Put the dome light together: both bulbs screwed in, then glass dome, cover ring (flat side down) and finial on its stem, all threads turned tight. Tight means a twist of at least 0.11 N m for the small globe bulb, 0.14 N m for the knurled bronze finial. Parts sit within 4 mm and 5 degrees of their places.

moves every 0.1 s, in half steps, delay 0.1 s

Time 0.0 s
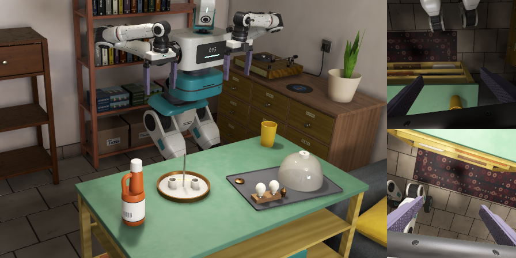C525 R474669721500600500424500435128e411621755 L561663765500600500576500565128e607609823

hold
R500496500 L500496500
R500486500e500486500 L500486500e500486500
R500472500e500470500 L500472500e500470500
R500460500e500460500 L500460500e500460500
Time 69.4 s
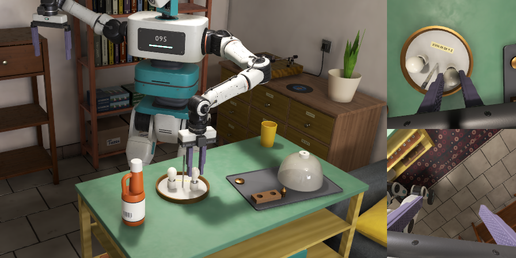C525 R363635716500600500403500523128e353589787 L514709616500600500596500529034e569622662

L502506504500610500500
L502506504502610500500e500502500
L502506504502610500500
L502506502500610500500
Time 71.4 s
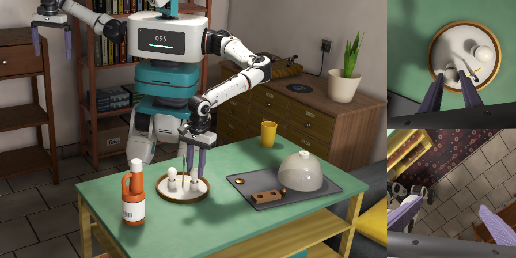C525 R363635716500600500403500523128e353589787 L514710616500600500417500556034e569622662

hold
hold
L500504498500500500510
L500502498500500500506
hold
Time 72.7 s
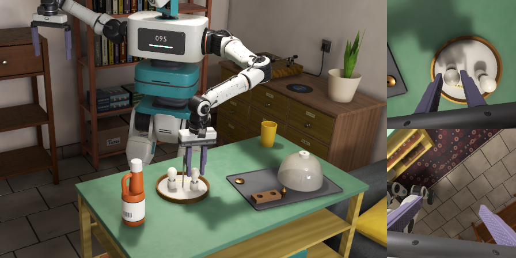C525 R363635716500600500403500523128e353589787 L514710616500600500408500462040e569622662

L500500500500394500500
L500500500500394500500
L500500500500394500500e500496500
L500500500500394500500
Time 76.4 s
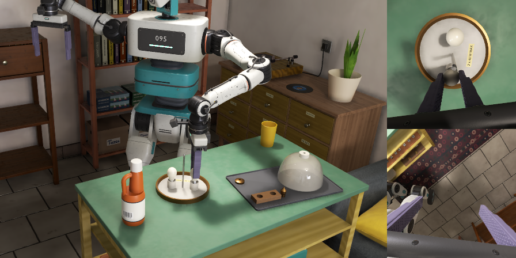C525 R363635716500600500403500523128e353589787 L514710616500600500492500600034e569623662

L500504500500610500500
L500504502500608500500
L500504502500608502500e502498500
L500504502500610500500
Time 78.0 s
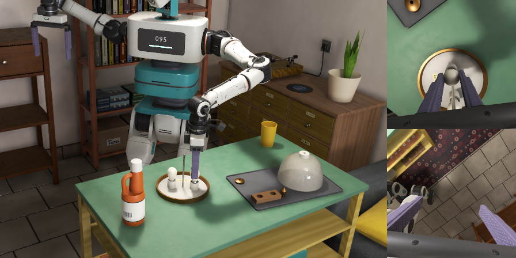C525 R363635716500600500403500523128e353589787 L513710616500600499487499401034e569622662

L502504500500608498500
L502504500500608498500e496496498
L502504498500610500500
L502504498500610500500
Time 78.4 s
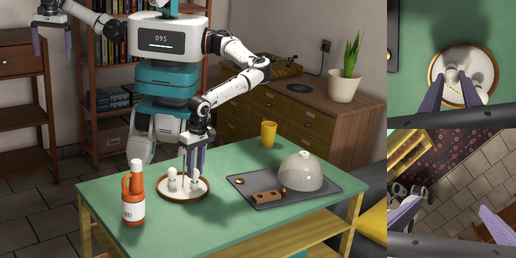C525 R363635716500600500403500523128e353589787 L513710616500600500418500443034e569622662

L502504498500608500500
L502504498500608500500e496498498
L502504498498600500500
L500504498498582500500
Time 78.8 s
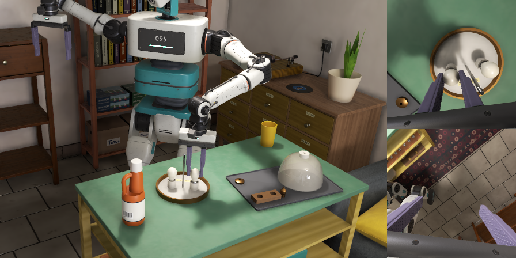C525 R363635716500600500403500523128e353589787 L514711616500600500403500522034e569622662

L500504498500554500500
hold
L500504498500504500500
hold
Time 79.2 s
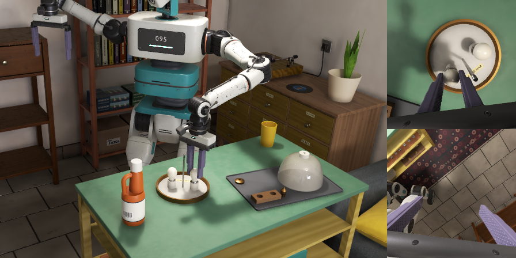C525 R363635716500600500403500523128e353589787 L514711616500600500420500561034e569622662

hold
L500502498498500500510
L500500498498500500507
hold
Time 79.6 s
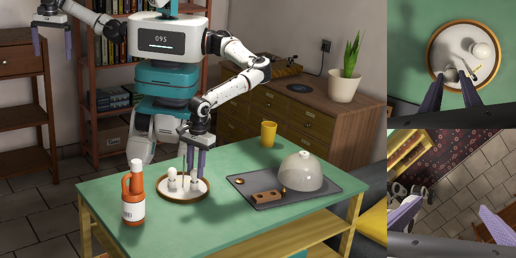C525 R363635716500600500403500523128e353589787 L514711616500600500421500561034e569622662

L500500498500492500500
L500500500500454500500e500494500
L500500500500414500500
L500498500500396500500
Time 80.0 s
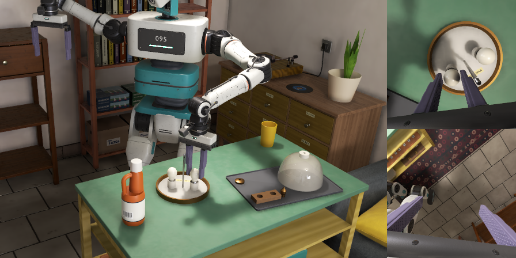C525 R363635716500600500403500523128e353589787 L514711616500600500408500540041e569622662

L500500500500394498500
L500500500500394498500e498498500
L498500500500394500500
L498500500500394500500e500496500
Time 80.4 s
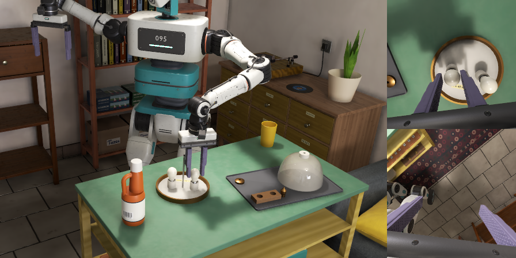C525 R363635716500600500403500523128e353589787 L514710616500600500408500461041e569622662

L502502500500394500500
L500500500500394500500
L500498500500394500500e500500500
L500500500500394500500
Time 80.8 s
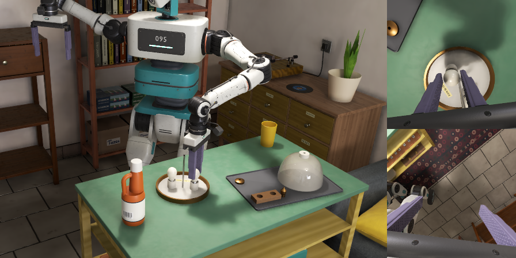C525 R363635716500600500403500523128e353589787 L514711616500600500465500406041e569622662

L500500500500394500500e500496500
L502502500500394500500
L500500500500394500500
L500500502500394500500
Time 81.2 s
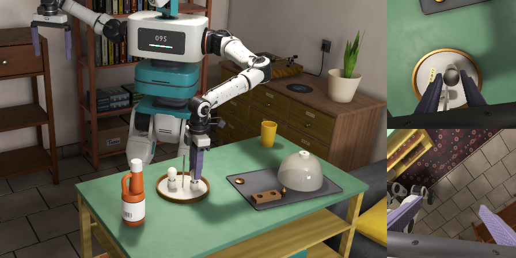C525 R363635716500600500403500523128e353589787 L514711616500600499544500410041e569622662

L500500500500394500500e500496500
L500500500500394500500
L498498500500394500500
L500500502502394500500e500498500
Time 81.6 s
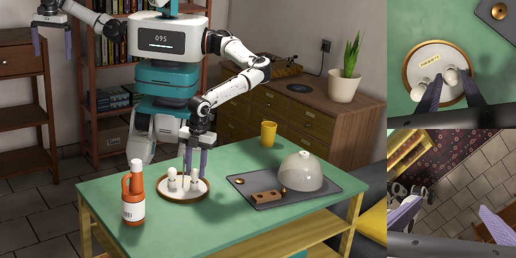C525 R363635716500600500403500523128e353589787 L514710616500600499595500470041e569622662

L500500500500394500500
L500500498500394500500
L500500500500394500500
L500500500500394500500e500498500
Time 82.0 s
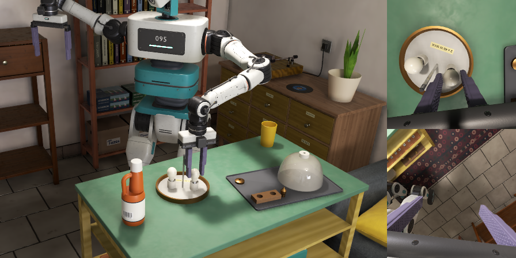C525 R363635716500600500403500523128e353589787 L514710616500600500587500549041e569622662

L500500500500394500500
L500500500500394500500
L500502500500394500500e500496500
L500500500500394500500
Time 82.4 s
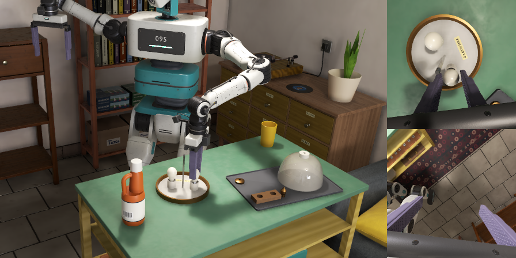C525 R363635716500600500403500523128e353589787 L514711616500600500525500597041e569623662

L500498500500402500500
L500500500500440500500
L500502500500480500500
hold
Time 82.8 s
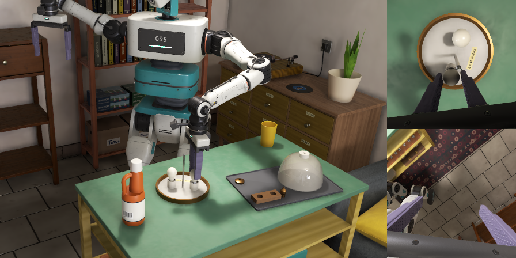C525 R363635716500600500403500523128e353589787 L514711616500600500468500595041e569623662

L500500500
L500500500498500500488
hold
L500498500
hold
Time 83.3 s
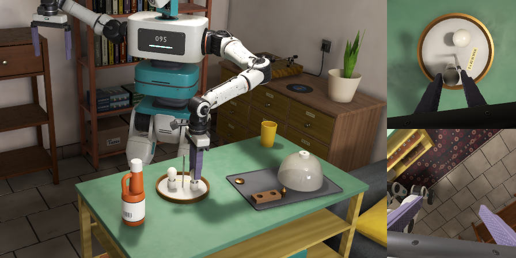C525 R363635716500600500403500523128e353589787 L514711616500600499468501595041e569623662

L500500500
hold
L500506500
L500512500
L500518500
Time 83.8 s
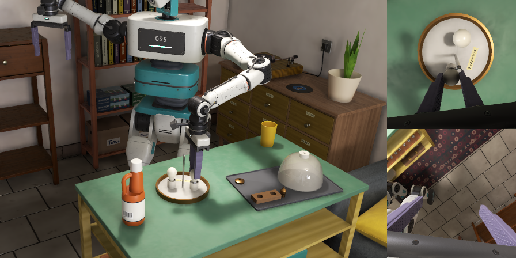C525 R363635716500600500403500523128e353589787 L514710616500600499468501595034e569623662

L500522500
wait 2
L500524500
hold
L500522500500506500500
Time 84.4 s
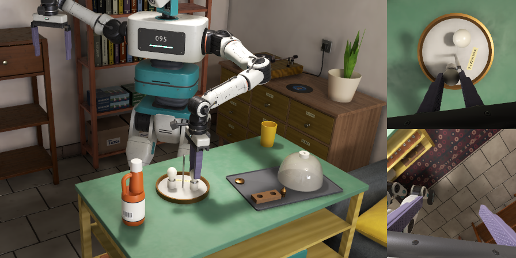C525 R363635716500600500403500523128e353589787 L514710616500600499468501595034e569623662

L500522500502538500500
L500522500502574500500
L500522500500590500500
L500522502500592500500
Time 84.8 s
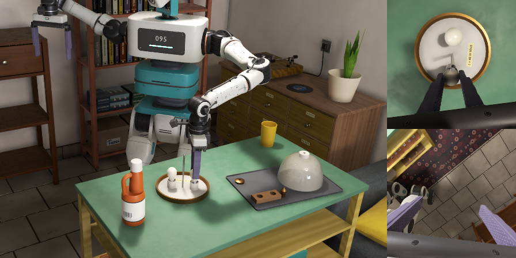C525 R363635716500600500403500523128e353589787 L514710616500600499496501600034e569623662

L500520502502592500500
L500520502502592500500
L500520502500594500500
L500520502500594500500
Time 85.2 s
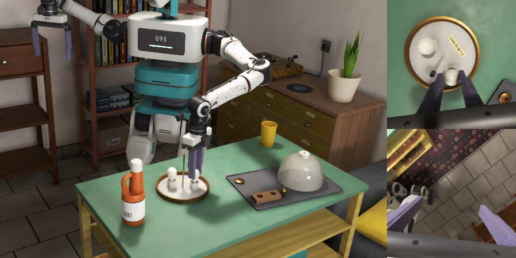C525 R363635716500600500403500523128e353589787 L514711616500600499560500580034e569624662

L502520502502592500500
L502520502502592500500
L502522502500592500500
L502520502500592500500
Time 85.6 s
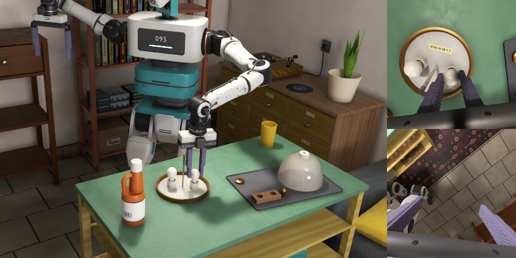C525 R363635716500600500403500523128e353589787 L513711616500600500598500522034e569625663

L502520502500592498500
L502522502500592498500
L504522502500584500500
L504522502500568498500
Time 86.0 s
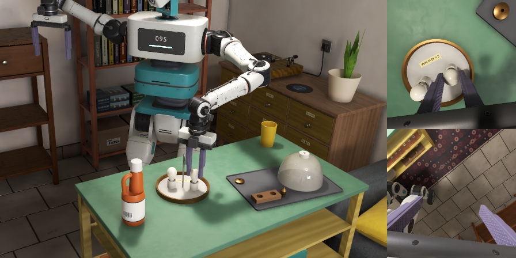C525 R363635716500600500403500523128e353589787 L513711616500600499589500454034e569626663

L504522502500558498500
L504522502500556498500
L504522502500556498500
L504522502500556498500
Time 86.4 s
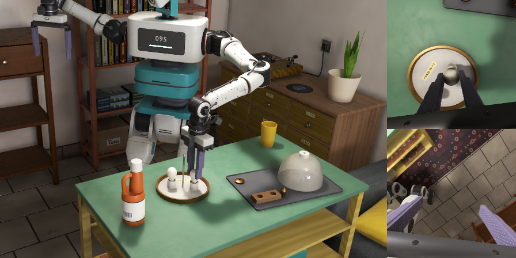C525 R363635716500600500403500523128e353589787 L513711616499600500558500419034e570626663

L504522502500556498500
L504522502500556498500
L504522502500556498500
L504522500500556498500
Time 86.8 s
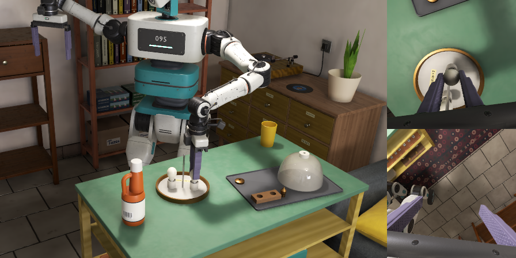C525 R363635716500600500403500523128e353589787 L513711616499600500520500402034e570627663

L504522500500556498500
L504522500500556500500
L500502498500494500500
hold
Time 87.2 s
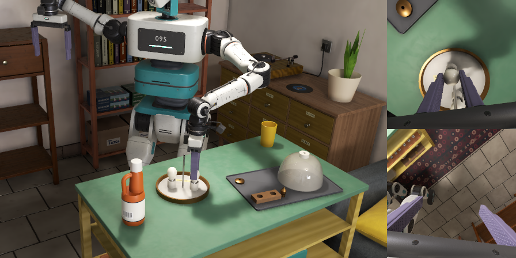C525 R363635716500600500403500523128e353589787 L513711616499600500481500402035e569627663

hold
hold
hold
hold
L500506500500510500500
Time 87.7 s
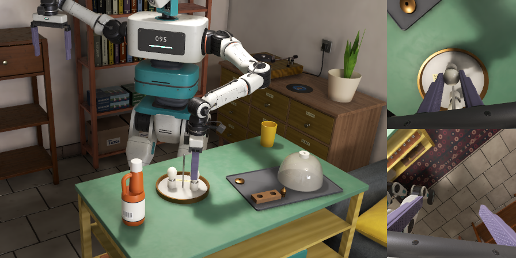C525 R363635716500600500403500523128e353589787 L513711616499600500493500400034e570627663

L500512500500522500500
L500516500500528500500
L502518500500530500500
L502520500500532500500
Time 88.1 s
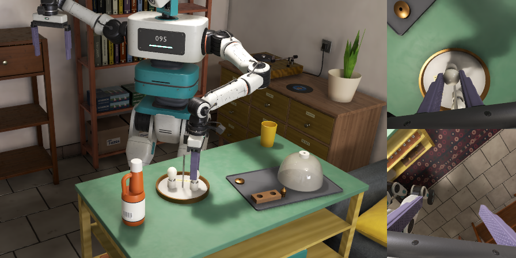C525 R363635716500600500403500523128e353589787 L513711616499600500481500402034e569628663

L502520502500534500500
L502520502502524500500
hold
L502518504502508498500
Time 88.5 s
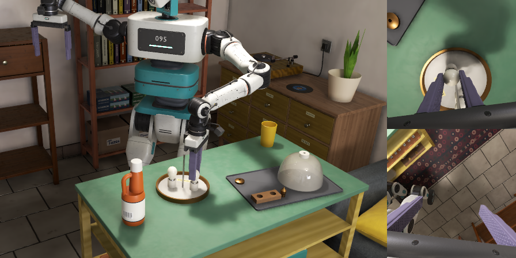C525 R363635716500600500403500523128e353589787 L513711615499600499464499407034e569628663

hold
L502518504502506498510
L502512504502506498506
L502504504
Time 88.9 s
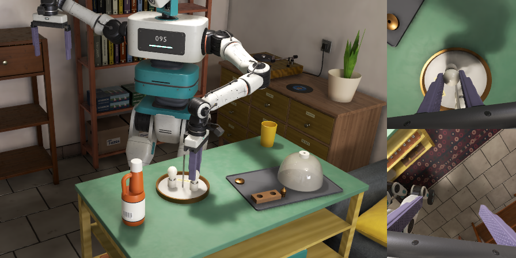C525 R363635716500600500403500523128e353589787 L513711615499600499464499407036e569628663

hold
hold
L500498502
hold
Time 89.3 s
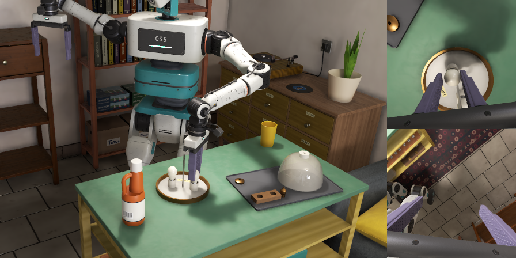C525 R363635716500600500403500523128e353589787 L513712616500600500462500408040e569628663

hold
hold
L500486500500500500516
L500470500
L500450500
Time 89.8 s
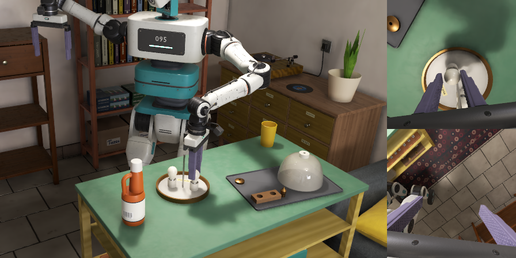C525 R363635716500600500403500523128e353589787 L513710616500600500461500408040e569627663

L506438501
L525440507
L549450511e544474521
L575462518e563476535
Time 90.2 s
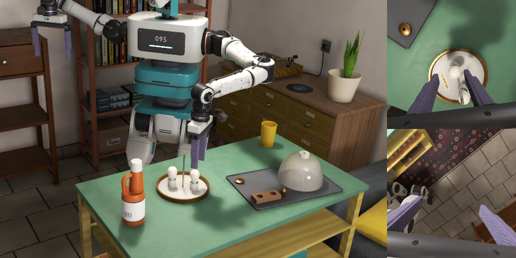C525 R363635716500600500403500523128e353589787 L517697617500600500461500408056e573623664

L588470521e572482546
L594476524e571486552
L596480524
L598484524
